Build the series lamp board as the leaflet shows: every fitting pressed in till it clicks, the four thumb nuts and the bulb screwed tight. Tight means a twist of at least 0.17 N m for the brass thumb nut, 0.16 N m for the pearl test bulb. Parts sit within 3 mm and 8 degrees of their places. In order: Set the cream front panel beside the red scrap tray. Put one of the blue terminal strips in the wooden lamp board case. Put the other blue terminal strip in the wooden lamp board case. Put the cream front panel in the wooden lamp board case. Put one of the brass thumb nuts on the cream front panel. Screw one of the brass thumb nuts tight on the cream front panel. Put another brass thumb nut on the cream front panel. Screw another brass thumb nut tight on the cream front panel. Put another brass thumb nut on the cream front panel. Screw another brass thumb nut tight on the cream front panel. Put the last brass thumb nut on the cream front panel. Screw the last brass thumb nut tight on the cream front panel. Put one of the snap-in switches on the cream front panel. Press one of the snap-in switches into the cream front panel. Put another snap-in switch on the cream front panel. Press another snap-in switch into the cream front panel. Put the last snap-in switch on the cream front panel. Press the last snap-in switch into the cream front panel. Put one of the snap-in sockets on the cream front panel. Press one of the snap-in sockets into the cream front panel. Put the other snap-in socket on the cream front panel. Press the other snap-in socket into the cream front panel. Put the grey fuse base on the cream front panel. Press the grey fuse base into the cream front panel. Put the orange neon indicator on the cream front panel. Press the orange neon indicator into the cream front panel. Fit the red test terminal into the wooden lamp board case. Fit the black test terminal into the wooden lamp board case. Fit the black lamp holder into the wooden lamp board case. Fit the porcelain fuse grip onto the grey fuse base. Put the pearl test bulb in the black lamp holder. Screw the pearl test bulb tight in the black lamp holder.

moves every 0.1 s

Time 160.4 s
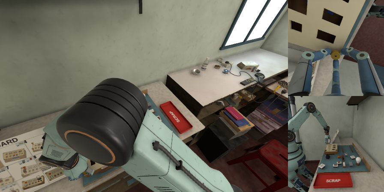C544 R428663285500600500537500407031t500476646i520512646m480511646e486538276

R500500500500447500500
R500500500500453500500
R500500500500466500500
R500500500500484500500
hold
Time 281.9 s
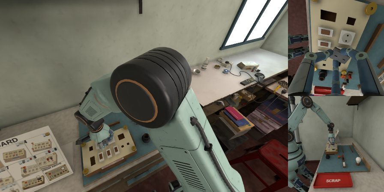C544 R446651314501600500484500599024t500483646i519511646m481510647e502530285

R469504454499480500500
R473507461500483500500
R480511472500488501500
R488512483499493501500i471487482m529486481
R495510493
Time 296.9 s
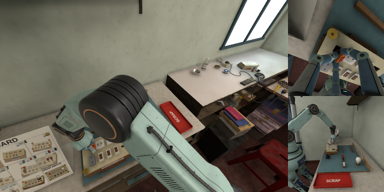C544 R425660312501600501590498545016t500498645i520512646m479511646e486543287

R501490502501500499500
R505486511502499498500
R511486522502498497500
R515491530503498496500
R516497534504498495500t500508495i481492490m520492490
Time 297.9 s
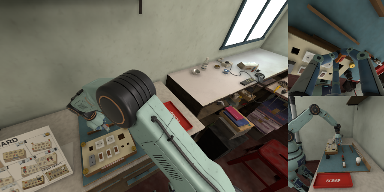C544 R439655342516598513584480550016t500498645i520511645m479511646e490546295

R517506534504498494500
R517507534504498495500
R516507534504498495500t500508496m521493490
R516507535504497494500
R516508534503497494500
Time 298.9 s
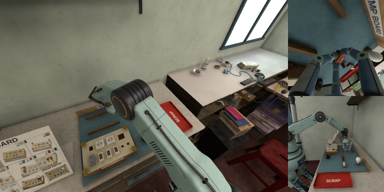C544 R458665379533591525574458552016t500498645i520511645m480512646e490563311

R509517520503498497500
R505515510
R502512503
R500507500
R500502500500500499500
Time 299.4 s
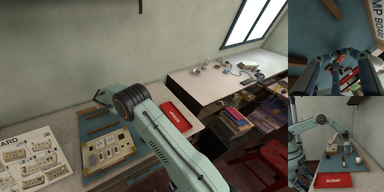C544 R460672383535590527573456553016t500498645i520511645m480512646e490570314

hold
hold
R500503500t500507496i480493490
R500506500
R500508500
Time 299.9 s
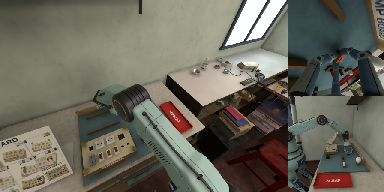C544 R460673383535589527572455553016t500498645i520511645m480512646e489571314

R500507500
R500505500
hold
R500501500
hold
Rt500495500i500501498m500501498
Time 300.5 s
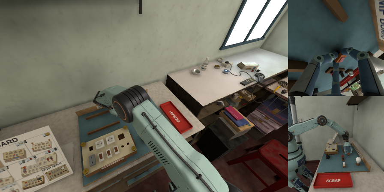C544 R460675383536589527572455553016t500498645i520511645m480512646e489572315

Ri504502499m496502499
Rt500495500
Ri504503499m496503499
Rt500499500i506504500m494504500
Rt500498501i506504502m494504502
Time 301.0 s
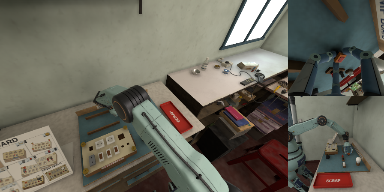C544 R460675383536589527572455553028t500492645i525515644m474515644e489572315

Rt500497501m496502502
hold
Rt500498501m500500501
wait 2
R499498499t500498501
R499495499t500497502
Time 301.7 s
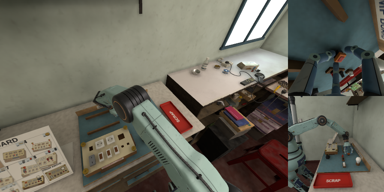C544 R459675383535589527572455553037t500489646i530517646m470517647e489572314

R499489499t500498501
R500485500t500500499
R500481500t500501499
R500480500
R500487500
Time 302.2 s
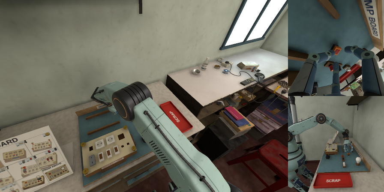C544 R459666382535589528572455553037t500488647i530517646m470517647e490567313

hold
R500500500
hold
R500500500499499500500t500488500i493496500m507496500
R501499500496493500500t500486500
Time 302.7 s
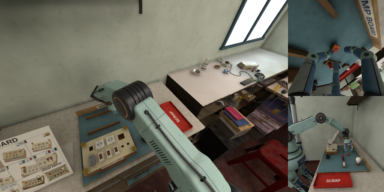C544 R459665382535590527571456555037t500482647i527515646m473515647e491566313

R502498501492485500500t500488500
R503497502488476500500
R503497502485470500500
R504498502484467500500
R504499502484466501500
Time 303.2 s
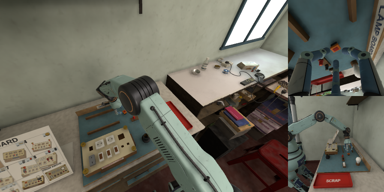C544 R461664383523596518533475591037t500474647i523513646m477513647e495562315

R504499502485465503500
R504499502487464504500
R504500502488464504500
R504500502489465505500
R503501502491467506500
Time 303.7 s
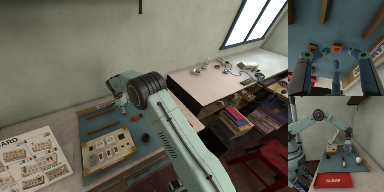C544 R462664384507600506469497595037t500474647i523513646m477513647e502560318

R503501502493470506500
R503501502495477504500
R502501501497485503500
R501501500498492502500
hold
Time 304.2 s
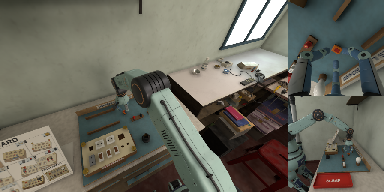C544 R463664384500600500441500581037t500474647i523513646m477513647e505561320

hold
R499507500500499500500
R499513500
R499516500
R500515500
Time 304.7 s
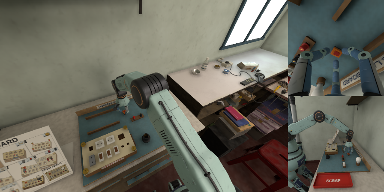C544 R463670384500600500440500580037t500474647i523513646m477513647e504564321

R500512500
R500507500
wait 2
R500500500
hold
Rt500506500i496498501m505497500
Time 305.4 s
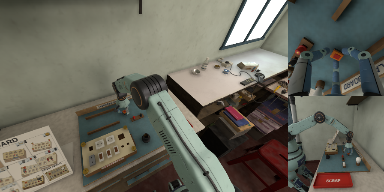C544 R463673384500600500440500580036t500474647i523513646m477513647e503566322

Rt500512500i491495501m511494500
Rt500512500i490494500m511494500
Rt500501499i498499499m502499499
Rt500504496i491495494m509495494
Rt500510493i484491490m516491489
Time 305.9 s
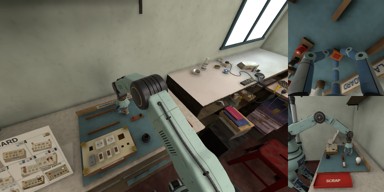C544 R463673384500600500440500580023t500481646i518510646m483509647e503566322

R500499500t500514493i481490489m519490489
R500496500
R499491498
R493483487
R486477474500502500500m518492490
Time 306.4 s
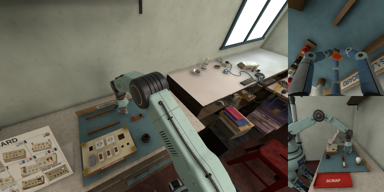C544 R461667380500600500441500581021t500482645i518509646m483509646e503562320

R479477460500504499500
R474481451500504499500
R471485447499504500500
R471488446499504500500
R471490445499504500500
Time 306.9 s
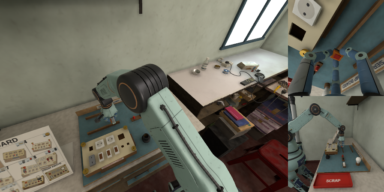C544 R446658353501600500447500585021t500483645i518509646m483509646e498547306

R470491446499505500500
R470493445499505500500
R471495445500504500500
R471496447500504500500
R473498450499504500500
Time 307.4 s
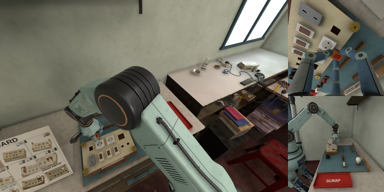C544 R430655323501600501455500589021t500483645i518509646m483509646e492541292

R478502460499503501500t500511495i481492490
R485505471499502501500
R492507485
R498508495
R500505500
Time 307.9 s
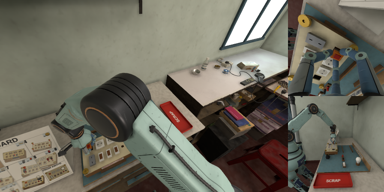C544 R425658312500600500457500590021t500483645i518510646m483509646e487542287

R500502501
hold
hold
R500502501501501500500
R501504501
R500505500501500500500
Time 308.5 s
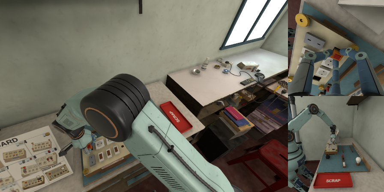C544 R425659313500600501458499591021t500483645i518510646m483509646e487543287

R500505500
R500505500
R500504500
R500504500
R500503500
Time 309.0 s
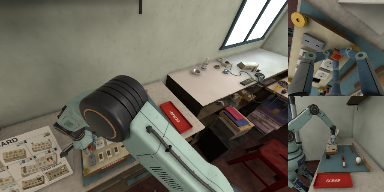C544 R424662313500600501457499591021t500483645i518510646m483509646e486544287

R500502500
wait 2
Ri481493490m519493490
hold
Rt500507497i488496495m512495495
Rt500501499i498499499m502499499
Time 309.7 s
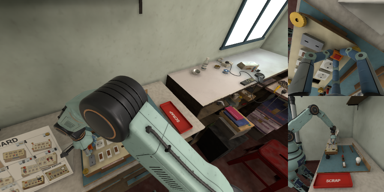C544 R424662313500600501457499591022t500483645i518510646m483509646e486544287

Rt500498500i501500500m499500500
Rt500497500i502501500m498501500
hold
hold
hold
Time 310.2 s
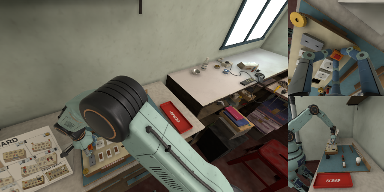C544 R424662313500600501457499591028t500479645i520511646m481510646e486544287

R500499500
R500498500t500499501m499501500
R500495500t500498501
R500491500t500497501i501501500m499501500
R500486500m499501500
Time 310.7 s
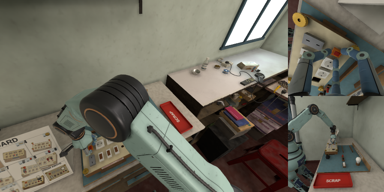C544 R424660313500600501457499591030t500478646i520511646m480511646e487543287

R500486500
R500492500
hold
hold
Rt500503500i497499500m503499500
R500501500t500505500i496498500m504498500
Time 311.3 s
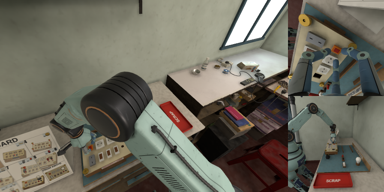C544 R424656313500600501457499591031t500477646i521512646m480512646e488541286

R500501501m504498500
Rt500505500i496498500m504498500
R500501501499500500500t500505500i496498500m504498500
Rt500505500i496498500m504497500
Rt500505500i496497500m504497500
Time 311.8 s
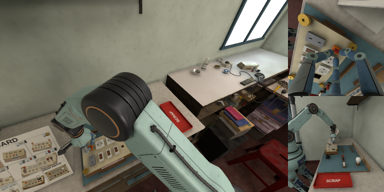C544 R424657313500600500458500591016t500485646i515509646m486508647e488542287

Rt500505500i496497500m504497500
R499500500t500505500i496497500m505498500
R499500501t500505500i496498500m505498500
Rt500505500i496498500m505497500
R500501500t500505500i495498500m505497500
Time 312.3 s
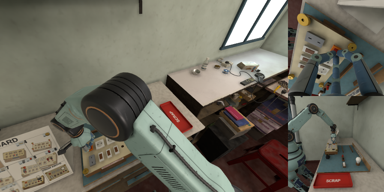C544 R424657314500600500457500591002t500493647i509505647m492505647e488542287

R500506500i495497500m505497500
R500510500t500501499i497498499m503498499
R500511500t500506497i494496496m507495495
R500511500i494496496m507495495
R500511500
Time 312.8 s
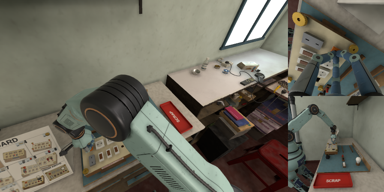C544 R424660314500600501458500591000t500494647i507504647m494504647e486544288

R500514500t500511495i488493493m513492493
Rt500516491i482489487m519488487
Rt500517490i480488486m521487485
hold
hold
R499503500t500514492i484490488m518489488
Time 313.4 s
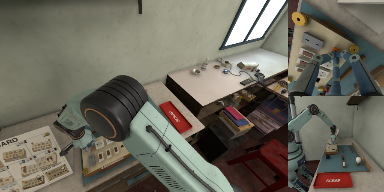C544 R424661314500600500458499591000t500495646i506504646m495504646e485544288

R501494502t500503496i494496494m507495494
R508490509500499500500t500491500i506503499m494502499
R518490517500498500500t500487500i510505500m489505500
R528493527500496500500t500489501
R535496536500495500500i506503502
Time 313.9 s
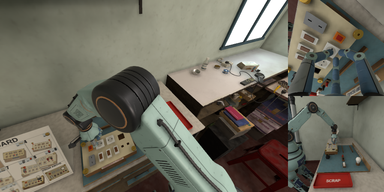C544 R434657323500600500453500588018t500482646i515508646m485508646e492541290

R538498539500495500500
R540500540500495500500
R539501540500495499500
R540502540500495499500
R540503539500495500500
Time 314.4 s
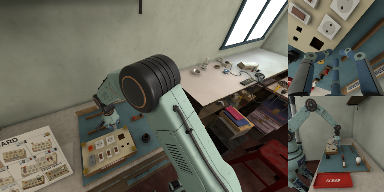C544 R455657345500600499445500584021t500481647i516509647m484509647e503538299

R540503540500495500500
R539504539501495499500
R538506538501495499500
R536507536500495500500
R532508533500495500500
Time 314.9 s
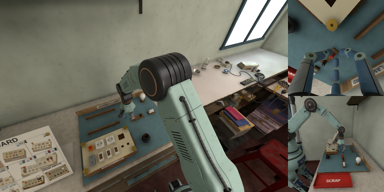C544 R476660365500600499437501578021t500481647i516509647m483509647e512541309

R523509524
R515509515501498499500
R506505507
R502502501
hold
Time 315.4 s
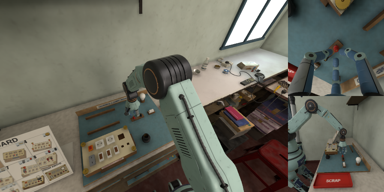C544 R482663371500600500435500576021t500481647i516509647m483509647e514545314

hold
R499506500
R499513501
R499516501
R500515500
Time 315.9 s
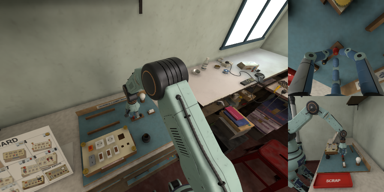C544 R481668371500600500435501576021t500481647i516509647m483509647e513547315

R500511500
R500507500
R500504499
hold
R500500500
hold
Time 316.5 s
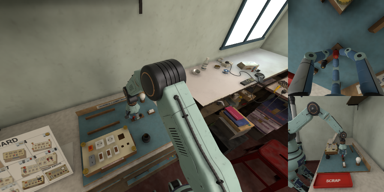C544 R481671371500600500435500576021t500481647i516509647m483509647e512549317

Rt500505500i495497500m504498500
hold
Rt500505500i495497499m504498500
Rt500501500i498499499
Rt500506497i492495495m507496496
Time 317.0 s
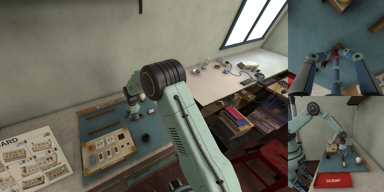C544 R481671371500600500435500576014t500485647i513507647m486508647e512549317

Rt500511494i485491491m514492491
R500499500t500515491i480489487m519489487
R500492500t500514492m518490488
R500484499500499500500i481490488m518490489
R498475491500493500500
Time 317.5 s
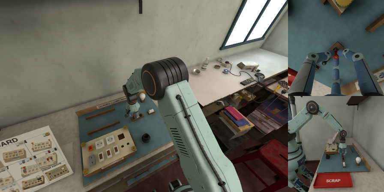C544 R481666370500600500434500575011t500487646i512506646m487507646e513547315

R495469481500485500500
R492469467500474500500
R490474456499464500500
R489480450499458500500
R488485446500455500500
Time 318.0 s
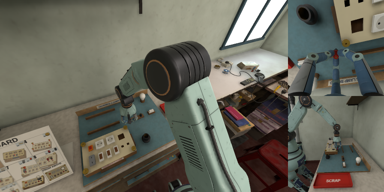C544 R476652349500600500403500522011t500487646i512506646m488507646e515532301

R487491445500455499500
R487494445499455499500
R488499447499456500500
R489504451499459500500
R491510463499469500500
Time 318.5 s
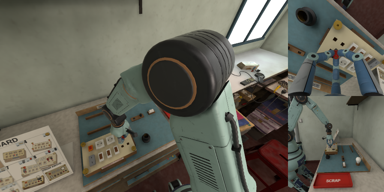C544 R470652321500600501416501445011t500487646i512506646m488507646e515524287

R494514477499481500500
R498514489499491500500
R499510497499497500500
R500505500
hold
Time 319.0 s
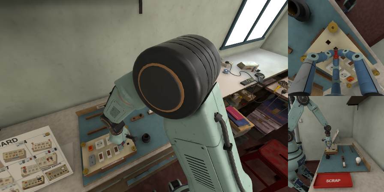C544 R469657316501600500424500435011t500487646i512506646m488507646e512525287

hold
R501502500500500502500
R502504501500499503500
R501505501
R500505500
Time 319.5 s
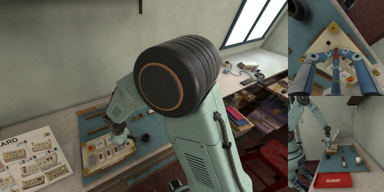C544 R469659316498600500425498434011t500487646i512506646m488507646e512526288

R500504500
R500504500t500513493i481491489m518489489
hold
hold
Rt500509496i486494493m513492493
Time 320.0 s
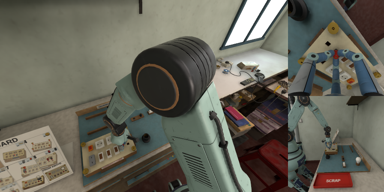C544 R469660316498600500425498434011t500487646i511506646m487507646e511526288

hold
R500501500
R500504500
R500508500
R500509500
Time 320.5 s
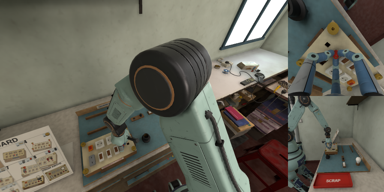C544 R469662316498600500425498434012t500486646i511507646m487507646e510527289

R500509500
R500508500
R500510500t500511495i485492492m516492491
R500510500t500512494i483491491m517491490
R500509500t500514493i481489488m518490489
R500505500
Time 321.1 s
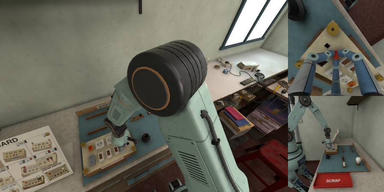C544 R469663317497600500425498434011t500487646i511507646m487507646e509528290

R500501500t500513493
R500499500
R500497500
R500497500
R500497500
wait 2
Rt500507497i490494495m510495495
Rt500501500i499500500m501500500
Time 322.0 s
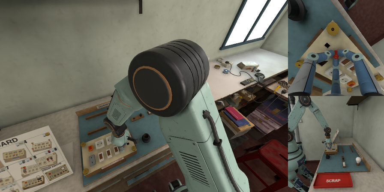C544 R469663316498600500425498434012t500487646i511507646m487507646e509528290

Rt500499500i501501500m499501500
R500497500
R500497500
R500495500
R500491500
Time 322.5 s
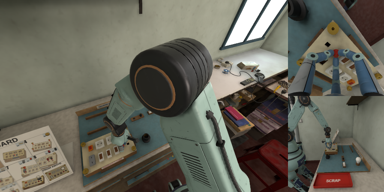C544 R469661316498600500425498434014t500486646i513508647m486508646e510527289

R500487500m501499500
R500489500t500499500i502501500m501500500
R501495500t500498500m500500501
R500499500m500501500
Rt500499501
